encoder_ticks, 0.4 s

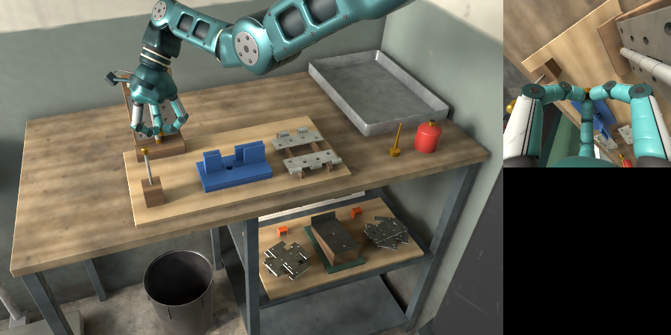R joints -9 45 44 40 -92 86, 584 153 132, 0 0 -100, 24 -97 0, 8, tips 0 -12 136, 11 7 136, -11 6 137. Torso joints 834. Base. Camera -194 428 698, 64 -42 -64, -56 -83 -2
1943,2558,2554,2503,998,3025,8,0,-12,136,11,7,136,-11,6,137,834,0,0,2048

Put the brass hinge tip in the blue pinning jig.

2004,2441,2764,2503,849,2996,0,0,-9,134,6,3,132,-5,3,133,834,0,0,2048
